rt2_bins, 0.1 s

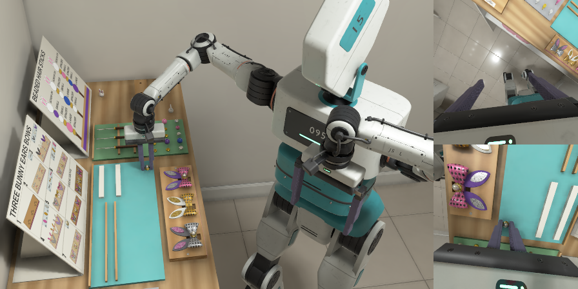R 252 -548 21, 0 0 -100, 75 -66 0, 18. L 347 136 358, 0 0 -100, 0 -100 0, 128. Base. Camera 1140 437 1235, -60 -47 -65, -64 77 4

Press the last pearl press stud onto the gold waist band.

0 128 128 128 128 128 128 255 128 128 128 128 128 128 0 128 128 128
